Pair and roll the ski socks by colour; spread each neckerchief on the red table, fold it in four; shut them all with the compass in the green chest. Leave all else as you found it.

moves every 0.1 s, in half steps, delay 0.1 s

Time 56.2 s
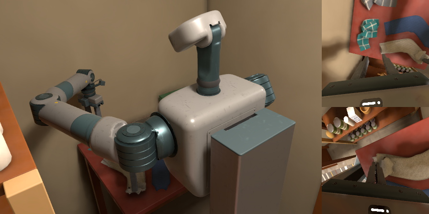C530 R455736479502595470495530595003e525675545 L404695553500600500583500444052e391620469

R501490525457500499500
R503496525455502499500
R503502523455500499500
R503506525455500499500
R503510523455500499500
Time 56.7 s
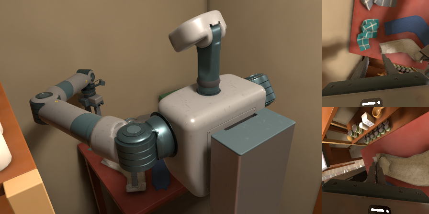C530 R455735484503581442496558581003e534680547 L404695553500600500583500444052e391619469

R502510521459502499500
R502510517466502499500
R502504511478500499500
hold
hold
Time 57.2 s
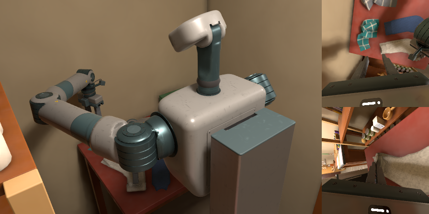C530 R455737489504563422497578563003e537685544 L404695553500600500583500444052e391619469

hold
hold
R501500506498500500500
R501502513496500501500
R501502516494500501500
R502500517494500501510
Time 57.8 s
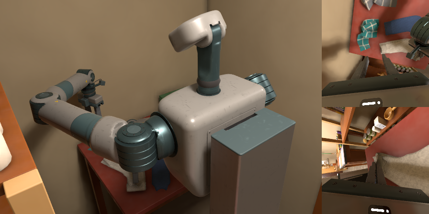C530 R454737490504561421497579561003e536685544 L404695553500600500583500444052e391619469

R503498513496500499506
R504496509498500500506
R503494505
R503492505502500500515
R505486507504500501500
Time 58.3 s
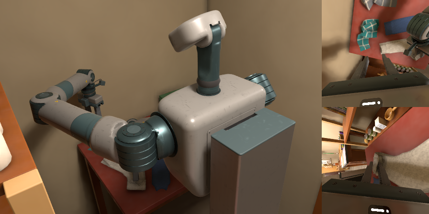C530 R455737492504558419497581558019e536685544 L404695553500600500583500444052e391619469

R504482509508500500503
R503476513514500501500
R503472515518500500504
R501468516524500501500
R501468516528500502503
